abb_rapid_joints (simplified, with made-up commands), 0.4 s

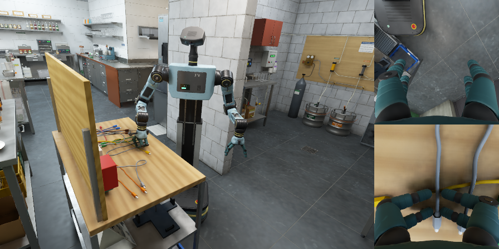R joints -22 31 -4 121 20 -89 153, 322 -312 846, 9 -9 -99, -71 -71 0, 14, tips 19 -15 110, 19 15 110, -19 14 109, -19 -14 109. L joints -29 14 13 121 18 -95 -94, 271 340 834, 0 0 -100, 0 100 0, 112, tips 19 66 131, 19 -66 131, -19 -66 131, -19 66 131. Torso joints 814. Base. Camera 1498 46 1540, -92 -4 -39, -6 100 5
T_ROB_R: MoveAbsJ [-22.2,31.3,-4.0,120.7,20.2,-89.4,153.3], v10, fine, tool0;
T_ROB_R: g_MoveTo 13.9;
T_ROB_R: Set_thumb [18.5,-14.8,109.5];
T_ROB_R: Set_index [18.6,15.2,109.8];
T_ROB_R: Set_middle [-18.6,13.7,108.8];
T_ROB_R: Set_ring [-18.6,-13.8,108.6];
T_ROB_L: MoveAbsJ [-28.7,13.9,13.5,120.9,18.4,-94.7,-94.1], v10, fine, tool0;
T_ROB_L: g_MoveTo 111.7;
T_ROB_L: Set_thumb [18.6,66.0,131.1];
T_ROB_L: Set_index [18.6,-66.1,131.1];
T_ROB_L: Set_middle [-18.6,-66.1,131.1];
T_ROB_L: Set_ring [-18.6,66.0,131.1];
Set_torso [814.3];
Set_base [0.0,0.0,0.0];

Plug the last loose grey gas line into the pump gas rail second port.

T_ROB_R: MoveAbsJ [-22.2,31.3,-4.1,120.6,20.1,-89.4,153.3], v10, fine, tool0;
T_ROB_R: g_MoveTo 5.1;
T_ROB_R: Set_thumb [18.5,-14.1,108.6];
T_ROB_R: Set_index [18.6,6.6,109.1];
T_ROB_R: Set_middle [-18.6,9.0,108.9];
T_ROB_R: Set_ring [-18.6,-9.2,108.8];
T_ROB_L: Set_thumb [18.6,66.1,131.0];
T_ROB_L: Set_ring [-18.6,66.1,131.0];
Set_base [0.1,-0.1,0.0];
